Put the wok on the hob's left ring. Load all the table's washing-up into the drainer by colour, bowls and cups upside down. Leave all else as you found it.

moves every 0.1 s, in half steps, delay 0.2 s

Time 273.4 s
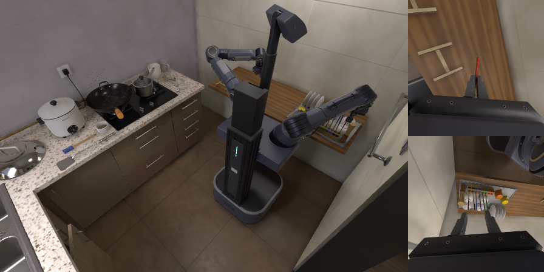C546 R679689467527584547413500549040e592655412 L605720616527590536587462531004e512668604

L612482481525526487500e588496528
L611482472525526487500e591500525
L606482459527526487500e594498519
L598484447527526487500e592498512
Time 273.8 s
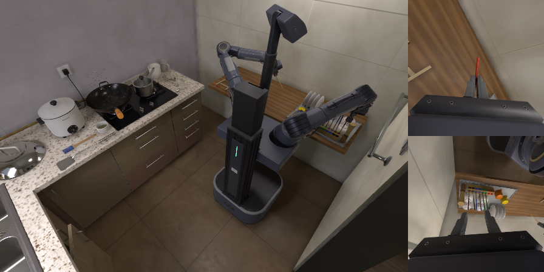C546 R679689467527584547413500549040e592655412 L630715613542578546587450505004e531665611

L582484443526526489500e580500505
L563486442524526488500e565502501
L549486438525526487500e555500499
L541486437525526487500e549500496
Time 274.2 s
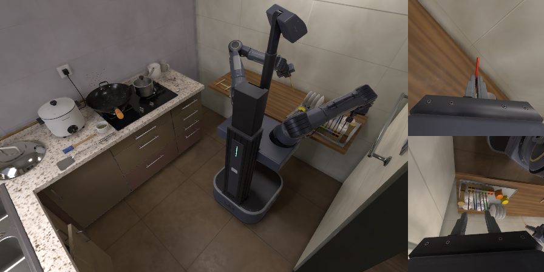C546 R679689467527584547413500549040e592655412 L651712603558564550580445478004e551665613

L535488432526526489500e550500495
L527488429526526489500e549500492
L519488428525524487500
L514490426525526487500
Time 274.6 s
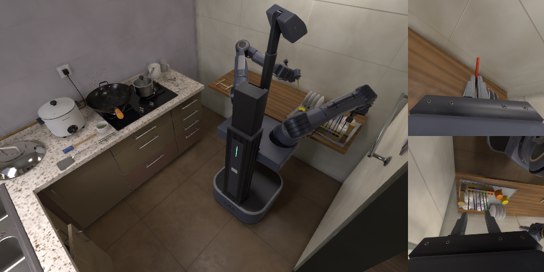C546 R679689467527584547413500549040e592655412 L661709589573549548569445453004e562664613

L511490422526526489500
L508490423526526489500
L506490422527526487500
L506490422527526487500
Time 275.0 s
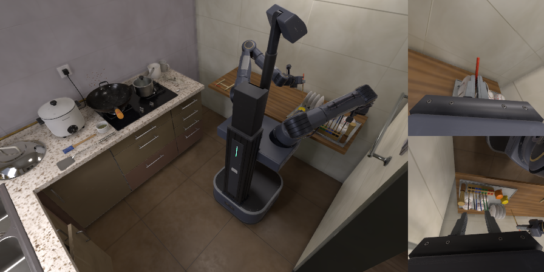C546 R679689467527584547413500549040e592655412 L664707573585533541553450431004e573664610

L508492423524526488500
L509492421524526488500
L511494422526526489500
L513496421526526489500
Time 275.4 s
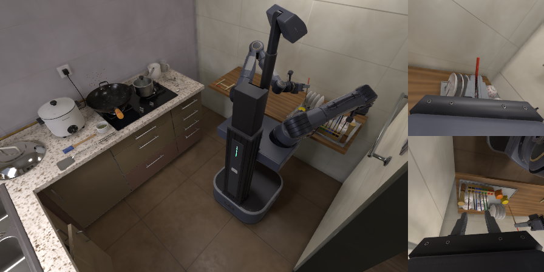C546 R679689467527584547413500549040e592655412 L666705556594518528533462414004e584664606

L517498423524526488500
L521498424527524487500
L522500425527526487500
L526504426524526488500
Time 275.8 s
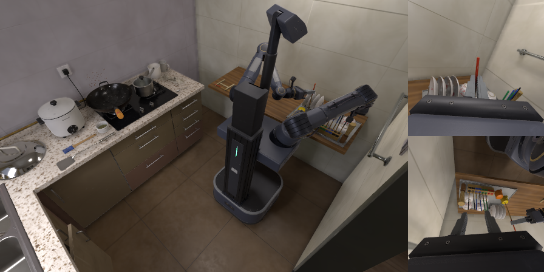C546 R679689467527584547413500549040e592655412 L669704541599507514515476404004e596665599

L534508429518518492500
L541510433510510496500
L539510447
L533510462500502500500
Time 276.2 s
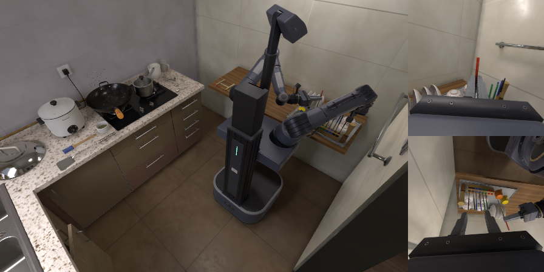C546 R679689467527584547413500549040e592655412 L674705525600497496496493400004e607668592

L517506479
L505502493
hold
hold
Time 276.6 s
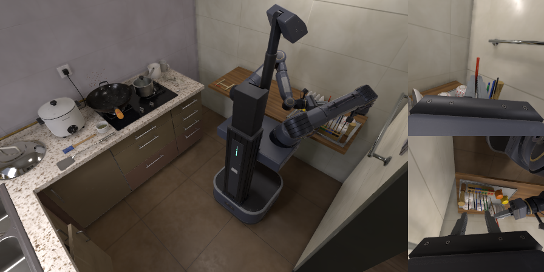C546 R680689467527584547413500549040e592655412 L683707513600496493493496400004e615671585

hold
hold
L495498502
hold
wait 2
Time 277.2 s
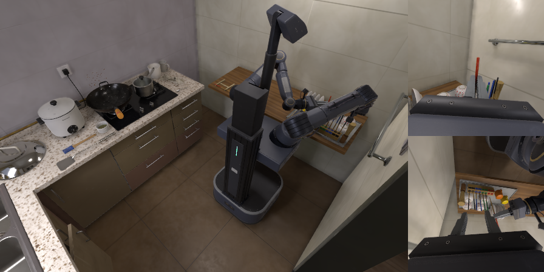C546 R680689467527584548413500549040e592655412 L682707514600496493493496400004e614671585

L497508501
L499518502
L499524502e512514492
L500526500
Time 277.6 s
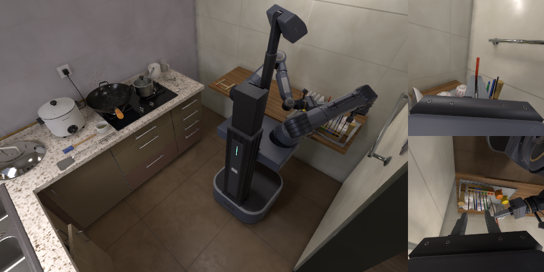C546 R680689467527584548413500549040e592655412 L682709514600496493493496400004e615672585

L498526499
L497524501
L497518501
L497512501
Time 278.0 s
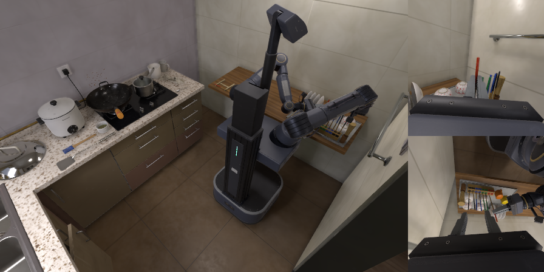C546 R680689467527584548413500549040e592655412 L683715514600496493493496400004e617675584

L498506499
hold
hold
hold
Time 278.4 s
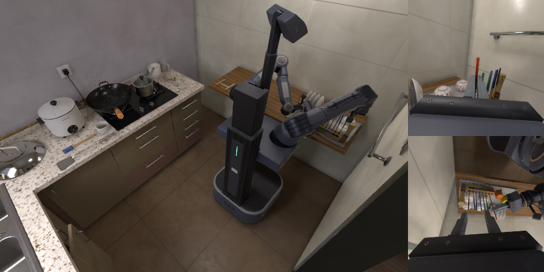C546 R680689467527584548413500549040e592655412 L683717514600496493493496400004e619678584

L500514500502500501500
L501530498506500502500
L502536496506498502500
L502536496503498503500
L502532496503500503500
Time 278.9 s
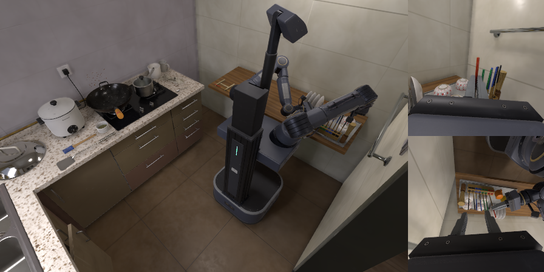C546 R680689467527584548413500549040e592655412 L683720513600497493493498400004e620680583

L501522498504500502510
L500512500502500501500
hold
hold
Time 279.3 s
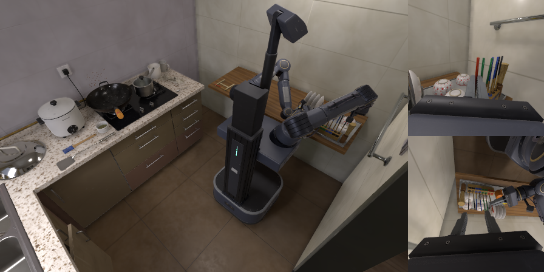C546 R680689467527584547413500549040e592655412 L684727512600499494494501400004e622684581

hold
hold
L493498501
L470496505e497492503
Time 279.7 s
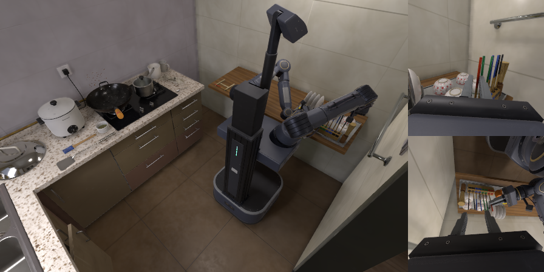C546 R680689467527584548413500549040e592655412 L684728513600499494494501400014e623685581

L445492512497498501500e493490506
L435488538490488502500
L438482567484478502508
L458480595481472503500
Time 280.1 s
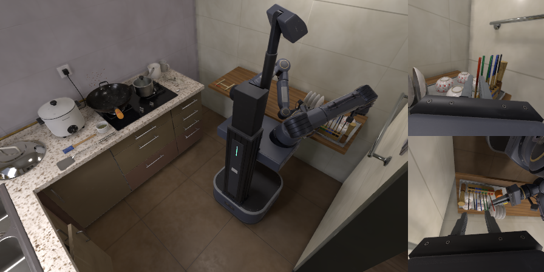C546 R680689467527584548413500549040e592655412 L678727514600500494494500400014e622683582

L480480611479468504500
L488482618479468504500e436488566
L489484615479470504500e430484560
L490486617479468504500
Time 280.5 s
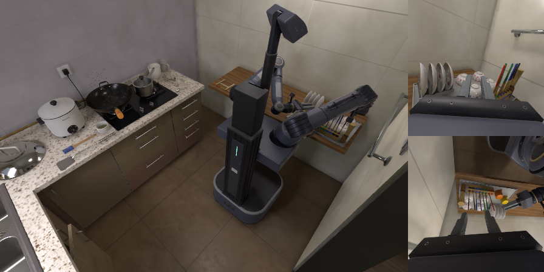C546 R680689467527584548413500549040e592655412 L669723533599504513514487402022e614684593

L490490617479468504500
L490490619479468504500
L488492614479470504500
L488494612479470504500
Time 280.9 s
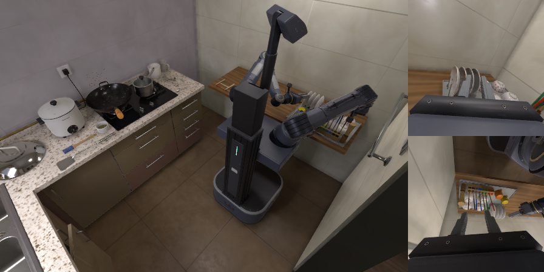C546 R679689467527584548413500549040e592655412 L667721558593511535536473411022e597681606

L486496611481470505500
L476498611481470505500
L462498608479470504500
L444498598479470504500
